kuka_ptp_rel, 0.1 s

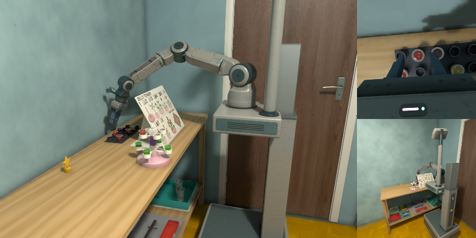R joints 18 70 51 78 -78 44 -125, 749 107 108, 37 2 -93, 2 -100 -1, 52. Torso joints 601. Base. Camera -35 1408 525, 28 -92 -27, -96 -29 0

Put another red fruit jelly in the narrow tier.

PTP_REL {A1 -0.21, A2 0.59, A3 -0.41, A4 -0.32, A5 -0.35, A6 -0.44, A7 0.17}
